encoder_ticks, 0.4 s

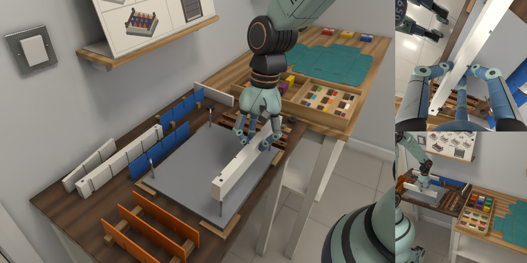R joints 16 4 134 15 40 -26, 300 -54 126, -1 14 -99, 100 -3 -2, 16, tips 0 -25 146, 8 8 141, -9 8 142. Torso joints 279. Base. Camera 115 436 554, 46 -65 -61, -82 -57 -2
2230,2089,3567,2221,2497,1753,16,0,-25,146,8,8,141,-9,8,142,279,0,0,2048

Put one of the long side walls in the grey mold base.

2230,2109,3566,2227,2486,1745,0,0,-7,138,4,-1,137,-8,-3,139,279,0,0,2048
